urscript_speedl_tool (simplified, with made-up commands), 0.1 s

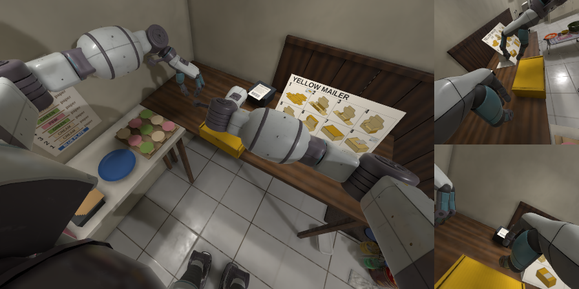R 75 545 547, 9 91 40, 54 -38 75, 28, tips 22 33 154, 30 82 155, 6 82 155. L -122 556 652, 0 100 -9, -100 0 2, 20, tips 21 -38 153, 30 -78 154, 6 -78 155. Base. Camera 1521, 0 84 54, 100 0 0

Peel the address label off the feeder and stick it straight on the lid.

right: speedl(in_tool([0.021, 0.185, 0.121, -0.45, -0.30, 0.06]), a=5)
right: rq_move(194)
right: set_thumb([0.000, 0.000, 0.000])
right: set_index([0.000, 0.000, 0.000])
right: set_middle([0.000, 0.000, 0.000])
left: speedl(in_tool([0.000, 0.000, 0.000, 0.00, 0.00, 0.00]), a=5)
left: rq_move(212)
left: set_thumb([0.000, 0.000, 0.000])
left: set_index([0.000, 0.000, 0.000])
left: set_middle([0.000, 0.000, 0.000])
set_base([0.000, 0.000, 0.00])
